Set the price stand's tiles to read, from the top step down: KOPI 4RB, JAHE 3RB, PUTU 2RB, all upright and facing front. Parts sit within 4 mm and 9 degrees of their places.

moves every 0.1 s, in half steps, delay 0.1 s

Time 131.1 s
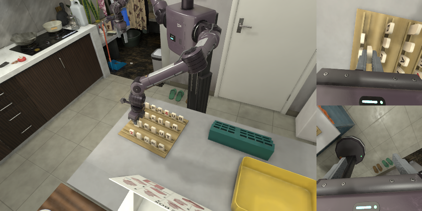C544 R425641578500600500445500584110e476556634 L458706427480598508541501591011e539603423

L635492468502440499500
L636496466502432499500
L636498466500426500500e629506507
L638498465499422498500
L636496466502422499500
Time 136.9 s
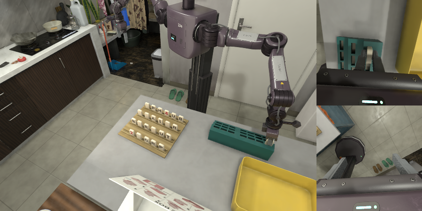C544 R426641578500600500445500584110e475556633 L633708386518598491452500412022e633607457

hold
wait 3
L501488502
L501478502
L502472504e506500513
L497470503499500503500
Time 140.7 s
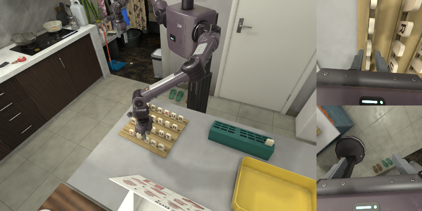C544 R425641578500600500445500584110e476556634 L469718411500600500553500585028e534616425

L503498501
hold
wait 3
L504498498
hold
hold
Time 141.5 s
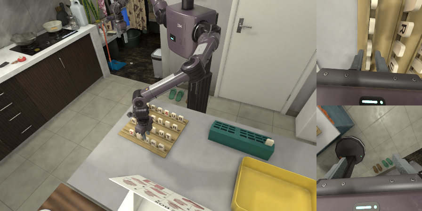C544 R425641578500600500445500584110e476556634 L469718411500600500553500585028e534616425

hold
L503510501
L503522501
L503530503
L503530501501500502472
L503524501
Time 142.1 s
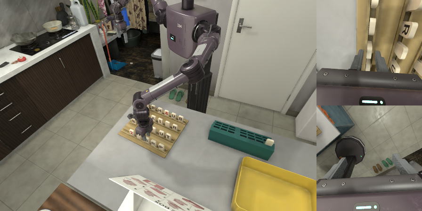C544 R425641578500600500445500584110e476556634 L469723411500600500553500585028e533618426

L503516501
hold
hold
hold
hold
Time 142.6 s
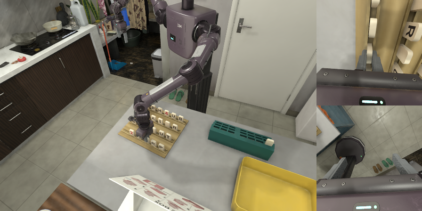C544 R425641578500600500445500584110e476556634 L469727411500600500553500585011e532620427

hold
L503478501
L503454501
L503440501
L509438500
L523440498500498500500
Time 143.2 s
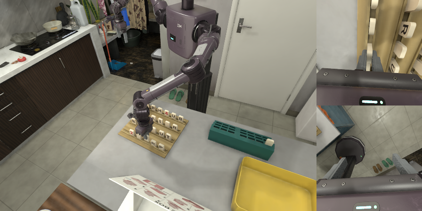C544 R425641578500600500445500584110e476556634 L469719411499600500553500585011e535616425

L546448494500494500500
L582458491500480500500
L613468487500464500500
L631478483502446499500
L639484482502430499500
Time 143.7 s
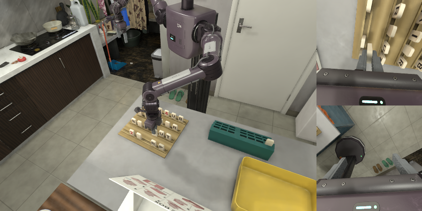C544 R425642578500600500445500584110e476556634 L486706409499600499539501592011e555609418

L637488483502420499500e623494505
L638492484502412499500
L636492485500408500500
L638494484499410498500
L637494483501410497500
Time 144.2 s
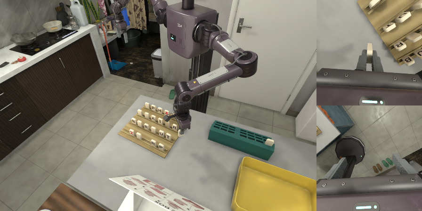C544 R426641578500600500445500584110e475556634 L520703404499600500472499596011e591608422

L637494483502408499500
L636494484500408500500e592500565
L636494485500410500500e583502570
L636494485500410500500e571496564
Re497496497 L636496485500408500500e555480563
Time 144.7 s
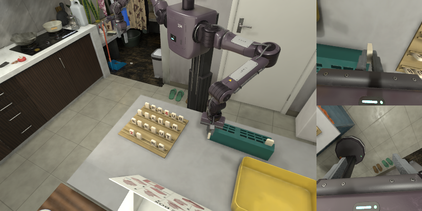C544 R426641578500600500445500584110e475556634 L558702400499600500408499540011e619608438

L636496485499410498500e540470554
L637494483499410498500e530466546
L633496483500412500500e526478541
L629498484500414500500e520494535
L613502487500426500500e513502523
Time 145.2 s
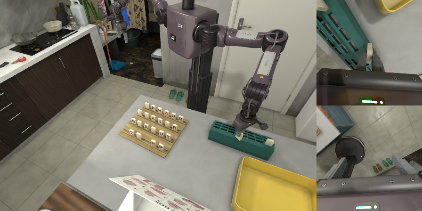C544 R426641578500600500445500584110e475556633 L599701394499600500415500448011e631601454

L597506490499440498500e509508515
L572506493499458498500
L548506495500476500500
L526506499500488500500
L512504501
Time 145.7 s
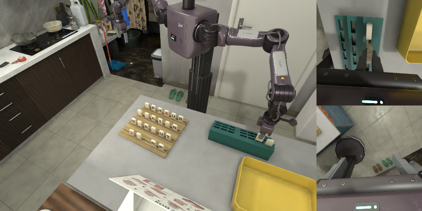C544 R426641578500600500445500584110e475556633 L623702391499600500451500413011e633603458

hold
L502498504
hold
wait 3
L499498503
L498498505
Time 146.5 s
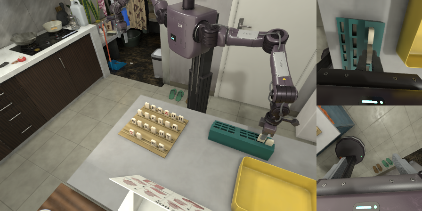C544 R426641578500600500445500584110e475556633 L624703391499600500452500412011e633603457

hold
hold
hold
L501500502
L501504502
L501508502
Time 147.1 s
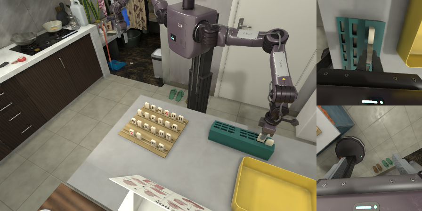C544 R426641578500600500445500584110e475556633 L624703391499600500452500412011e633603458

L501508502
L499508503
L499510503
L501510502
L501508502
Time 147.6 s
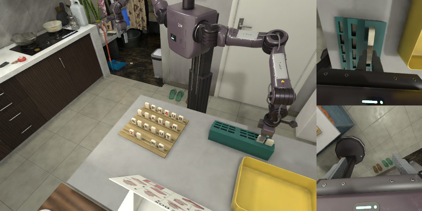C544 R426641578500600500445500584110e475556633 L624706391499600500452500412011e633603457

L501508502
hold
hold
hold
L501498502500500500517
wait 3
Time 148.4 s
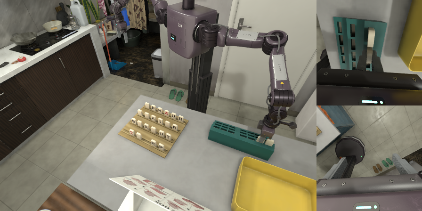C544 R426641578500600500445500584110e475556633 L624708391499600500452500412011e632604456

hold
hold
L500498504
hold
hold
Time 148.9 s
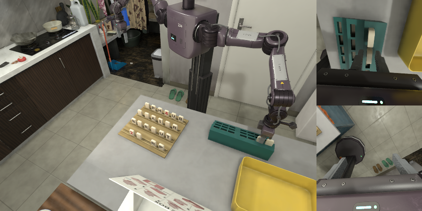C544 R426641578500600500445500584110e475556633 L624708391499600500452500412028e632604456

hold
hold
hold
L501488502
L501478502
L500472504
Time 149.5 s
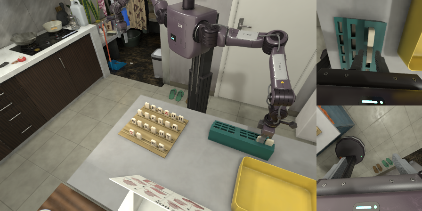C544 R426641578500600500445500584110e475556633 L624707391499600500452500412028e632604456

L499470503
L495472503500504500500
L484476503500510500500
L454482506500526500500e500498500
L421488506500546500500e496500491
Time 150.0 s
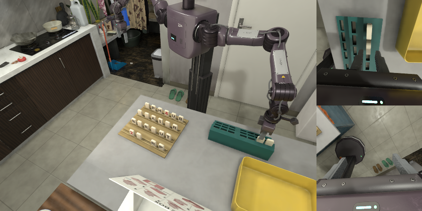C544 R426641578500600500445500584110e475556633 L621700391499600500447500415028e633601458

L391496508500568500500e486498475
L372502509500584500500e478498462
L363508508500592500500e468504449
L363514508498596501500e461510443
L364518510498596501500
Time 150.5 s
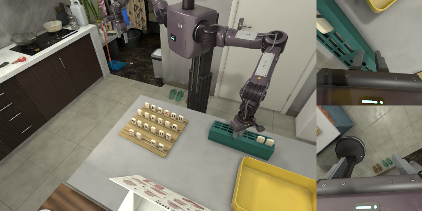C544 R425641578500600500445500584110e475556633 L588701393500600500404500473028e628601449

L364520510500596500500
L364522510500596500500
L364522510500596500500
L365522509500596500500
L363522508499596503500
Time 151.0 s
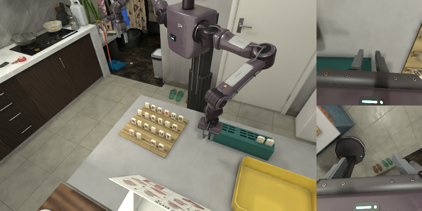C544 R425641578500600500445500584110e475556633 L550707395500600500421500561028e610606431

L365522509499596503500
L365520509498596501500e384524459
L367520509500596500500e376522469
L371516507498594501500e379520481
L386520511500588500500e387518493
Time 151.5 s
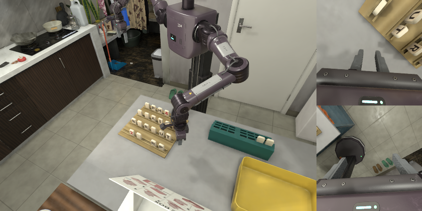C544 R425641578500600500445500584110e475556634 L513713396500600500500500600028e580614419

L404516507498576501500e399512501
L430512506499554503500
L453510504501534502500
L475508503500518500500
L490504502
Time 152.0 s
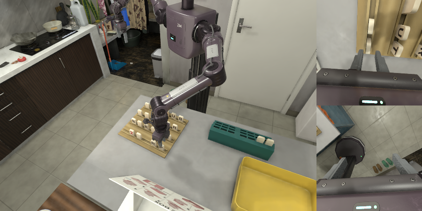C544 R425641578500600500445500584110e476556634 L491718398500600501552500585028e557618419

L498502501
hold
hold
L503498501
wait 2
L503498501
L504498500
hold
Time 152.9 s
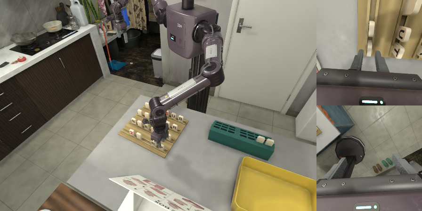C544 R425641578500600500445500584110e476556634 L491718398500600500553500585028e555618419

hold
hold
L501510502
L501522502
L502528504
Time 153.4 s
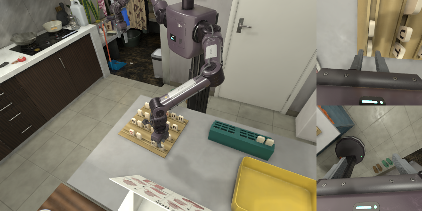C544 R425641578500600500445500584110e476556634 L491719397500600500553500585028e554618419

L503530501500500500472
L503524501
L503514501
L503506501
hold
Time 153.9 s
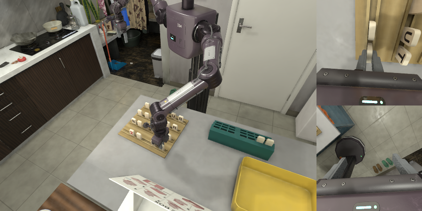C544 R425641578500600500445500584110e476556634 L491726398500600500553500585012e552622420

hold
hold
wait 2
L503490501
L503476501
L501466502
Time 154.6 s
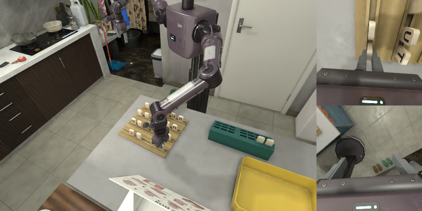C544 R425641578500600500445500584110e475556634 L491725398500600500553500585011e553621420

L505464502
L518462501500496500500
L538464500500484500500
L575468500500462500500
L607468499500438500500
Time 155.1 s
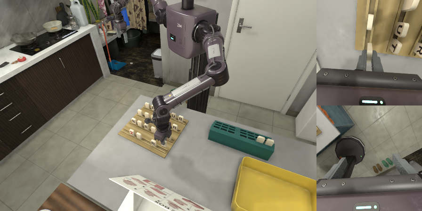C544 R425641578500600500445500584110e476556634 L496716398500600500545500589011e559617418

L628468500501418502500
L639468500500404500500
L641470499502398499500
L636472499502398499500
L637472501502398499500
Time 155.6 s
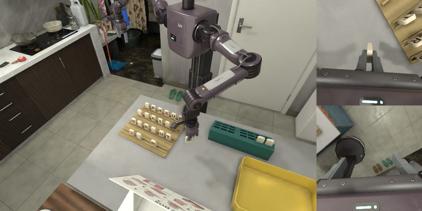C544 R426641578500600500445500584110e475556634 L533707397499600500462500593011e593611422

L637472501500396500500
L639476500500396500500e591476564
L639480500502398499500e578482568
L637484501502398499500e567484568
L639488500499398498500e559484570
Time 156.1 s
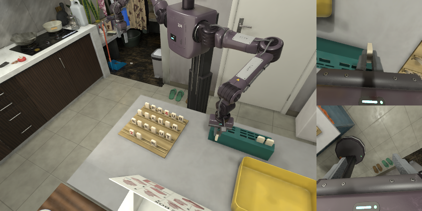C544 R426641578500600500445500584110e475556634 L571701396499600500402499520011e620604440

L634494500500398500500e547492564
L630500499500398500500e538496558
L615504500499402498500e528504546
L598506501501410497500e520510535
L573506501500430500500
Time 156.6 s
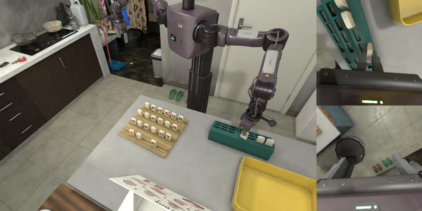C544 R426641578500600500445500584110e475556633 L605701396500600500428500431011e633602457

L551506501500452500500
L528504503500476500500
L512504503499492498500
hold
hold
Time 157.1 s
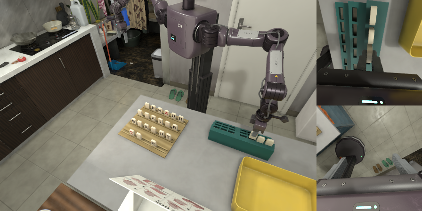C544 R426641578500600500445500584110e475556633 L615703396500600500453500412011e634603460

hold
hold
hold
L499498503
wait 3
L499500503
L499504503
L499508503
L501508502
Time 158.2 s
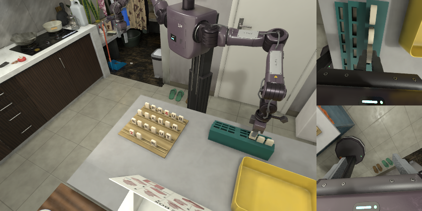C544 R426641578500600500445500584110e475556633 L615703396500600500453500412011e634603460

L501508502
L500510504
L502512504
L503510501
L501508502
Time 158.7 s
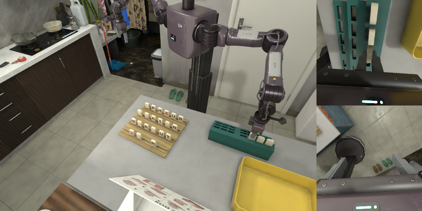C544 R425641578500600500445500584110e475556633 L615706396500600500453500412011e634604459

L502506504500500500500
hold
L501498502
hold
L501498502500500500517
hold
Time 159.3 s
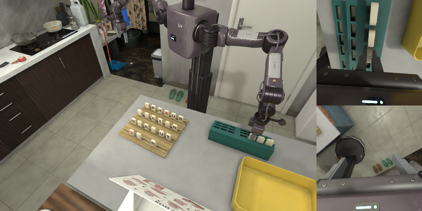C544 R426641578500600500445500584110e475556633 L615708396500600500453500412011e634604459

hold
hold
hold
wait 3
L501486502
L501474502
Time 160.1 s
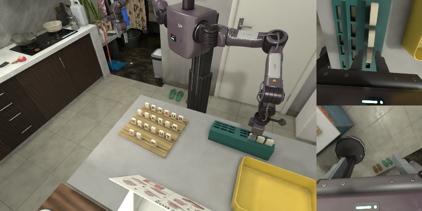C544 R426641578500600500445500584110e475556633 L615708396500600500453500412028e634604459

L500468504
L499468503
L494474505500504500500
L481480511500510500500
L451486523500528500500e497480499
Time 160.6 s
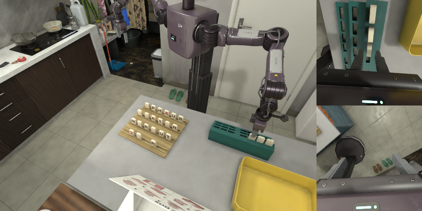C544 R426641578500600500445500584110e475556633 L614701396500600500452500413028e634602460

L419494535500546500500e498480496
L394502547500568500500e494490487
L379506552498584501500e486498474
L374512556500592500500e480504461
L374516556501594502500e469510446
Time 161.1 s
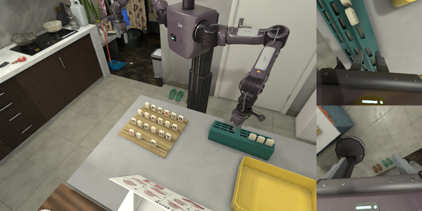C544 R426641578500600500445500584110e475556633 L591700406500600500415500448028e633599457

L376520555501596502500
L375520553500596500500
L373522554500596500500
L373522554500596500500
L375522553501596502500
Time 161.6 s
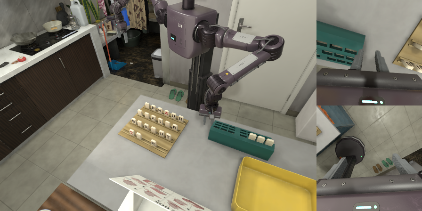C544 R426641578500600500445500584110e475556633 L555706420500600500407500537028e619603438

L373520554501596502500
L374520556498596501500e372542438
L376520555498594501500e363534451
L377518553501594502500e357526467
L381518553501594502500
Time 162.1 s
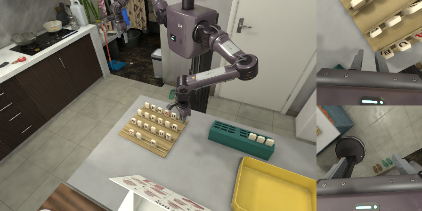C544 R425641578500600500445500584110e475556633 L520712435500600500473500596028e586614420

L396518546500588500500
L412516539500576500500
L435512530499554503500
L456510520499534503500
L478506510501518502500
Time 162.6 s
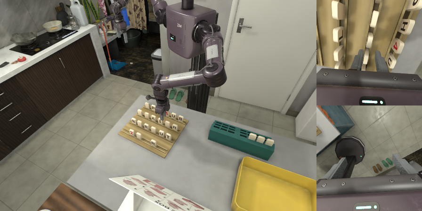C544 R425641578500600500445500584110e475556634 L493717446500600500546500589028e556619419

L491504504
hold
hold
hold
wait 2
L504500500
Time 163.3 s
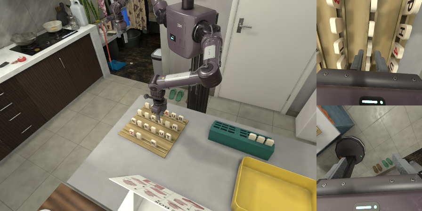C544 R425641578500600500445500584110e475556634 L490718448500600500553500585028e552620420

hold
hold
hold
L502510499
L502522499500502500500
L503528501
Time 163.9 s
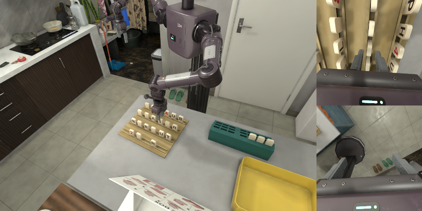C544 R425641578500600500445500584110e475556634 L490719447499600500553500585028e552620420

L503530501500500500472
L501524502
L501516502
hold
L502500499
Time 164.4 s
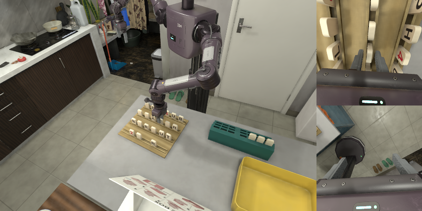C544 R425641578500600500445500584110e475556634 L490726448500600500553500585028e551624421

hold
hold
hold
hold
L503480501
L503460501
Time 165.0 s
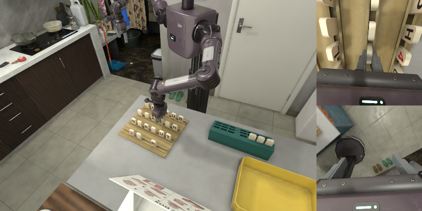C544 R425641578500600500445500584110e475556634 L490726448500600500553500585011e551624421

L503448501
L506442499
L521442493500494500500
L540448486500484500500
L573458473500462500500
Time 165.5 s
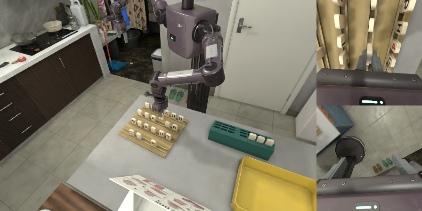C544 R425641578500600500445500584110e475556634 L491713447499600500552500585011e555618419

L602464459500438500500
L622472450502418499500
L629478449502404499500
L630484448499398498500
L629486449499398498500
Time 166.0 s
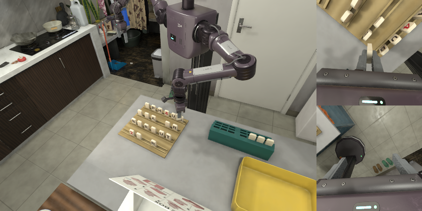C544 R426641578500600500445500584110e475556634 L522703434499600500481500598011e587612421

L627488450500398500500
L629490449500398500500e612474576
L629492449500398500500e598482583
L629494449500398500500e577486581
L629496449502398499500e561486575
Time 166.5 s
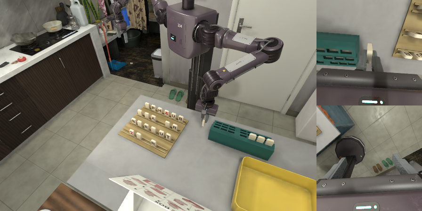C544 R426641578500600500445500584110e475556633 L557701420499600500408499539011e620605440

L629496449502398499500e550488570
L625498451499398498500e539496561
L620500453499398498500e525500546
L607502459499402498500e518506534
L592506466499410498500e509512520
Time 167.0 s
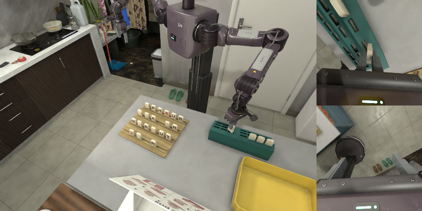C544 R426641578500600500445500584110e475556633 L592701406499600500417500444011e633603458

L568508475500430500500
L547506483500452500500
L524504491500476500500
L510504498499492498500
hold
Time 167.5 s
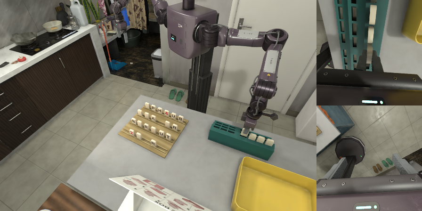C544 R426641578500600500445500584110e475556633 L606703401499600500452500412011e635604462

hold
hold
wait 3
L500498504
hold
hold
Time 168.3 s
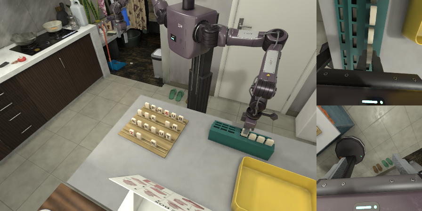C544 R426641578500600500445500584110e475556633 L606703401500600500453500412011e635604461

hold
L499500503
L499504503
L499508503
L501510502
L501510502
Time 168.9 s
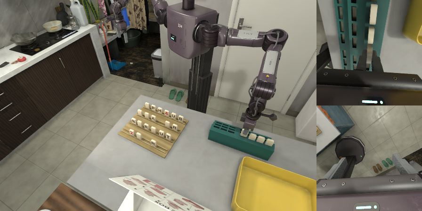C544 R426641578500600500445500584110e475556633 L605704401500600500453500412011e635605461

L501508502
L501508502
L502510504
L502510504
hold
